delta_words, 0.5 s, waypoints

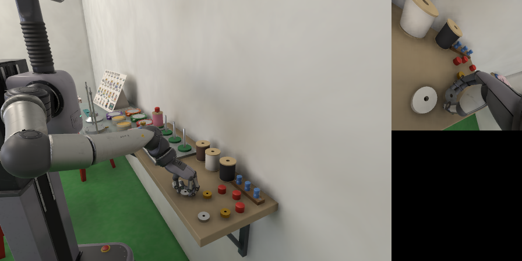R -32 449 607, 0 100 0, 96 0 -27, 26, tips 12 17 105, 21 55 106, 5 55 105, -8 34 56. Base. Camera 462, 0 38 93, 100 1 0

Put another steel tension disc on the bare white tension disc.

R left 1 up 24 tipaway 0 close 17t502519495i498491497m500493497r500500496 B500500500
